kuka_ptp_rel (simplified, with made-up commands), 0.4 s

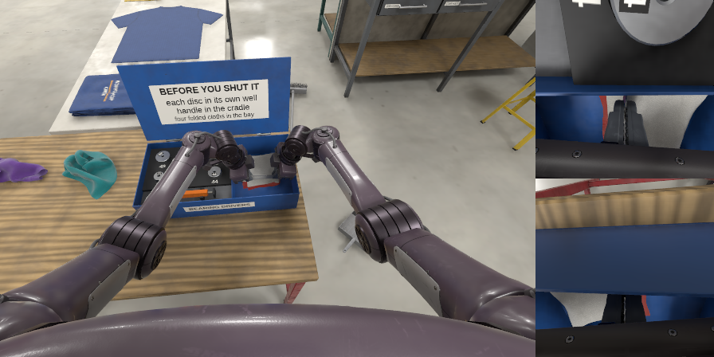R joints 42 -1 -19 38 -50 -56 -33, 615 -28 44, 11 29 -95, -99 -9 -14, 2. L joints 36 4 -19 48 -53 -56 -19, 607 64 43, 16 -26 -95, 99 9 14, 2. Torso joints 910. Base. Head 0 56. Camera 129 0 749, 55 0 -83, 0 -100 0

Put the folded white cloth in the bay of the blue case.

R: PTP_REL {A1 0.03, A2 -0.05, A3 -0.02, A4 -0.05, A5 0.01, A6 -0.02, A7 0.00}
R: GRIP(30.0)
L: PTP_REL {A1 -0.05, A2 0.01, A3 0.01, A4 0.07, A5 -0.03, A6 -0.01, A7 0.03}
L: GRIP(30.2)
